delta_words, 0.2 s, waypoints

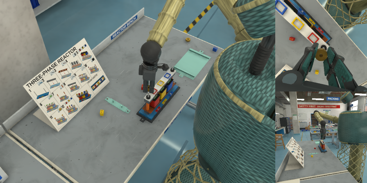R 58 1033 882, 0 100 1, -13 1 -99, 26. Base. Camera 1253, 0 77 64, 100 0 0

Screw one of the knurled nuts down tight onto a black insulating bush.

R left 1 down 11 near 9 ccw 2 close 10 B500500500
